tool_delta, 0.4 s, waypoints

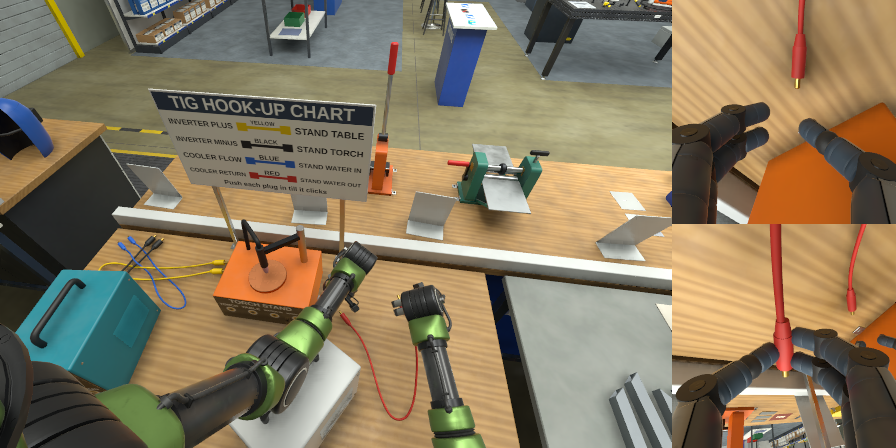R 195 823 428, -25 90 36, -92 -11 -37, 8, tips 0 -12 144, 12 13 146, -12 12 146. L 11 881 480, 6 97 23, -83 17 -53, 24, tips 0 21 145, 12 -20 146, -12 -20 146. Base. Camera 978, 0 74 67, 100 0 0

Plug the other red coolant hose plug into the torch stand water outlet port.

R514487493500496501492t500529483i500473485m500472485 L515505515495496496501t500500500i500500500m500500500 B500500500
